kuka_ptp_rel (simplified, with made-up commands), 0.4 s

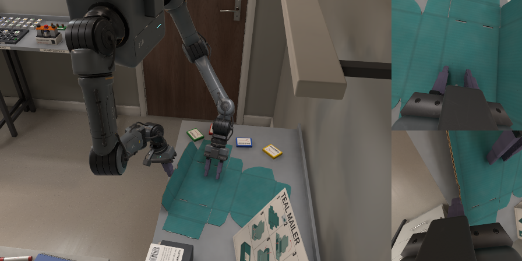R joints 12 24 -105 94 36 -69 -21, 150 -40 60, 32 0 -95, 95 2 32, 0. L joints 11 23 -54 67 -39 -14 -5, 304 42 21, 0 -58 -82, -100 -1 0, 40. Torso joints 747. Base. Camera 590 -1003 1169, -25 72 -64, 94 33 0

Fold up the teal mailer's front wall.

R: PTP_REL {A1 -12.98, A2 -2.78, A3 38.02, A4 -1.21, A5 -42.80, A6 -2.29, A7 5.08}
L: PTP_REL {A1 -0.03, A2 -0.07, A3 -0.04, A4 -0.14, A5 0.07, A6 0.07, A7 -0.07}
L: GRIP(39.9)
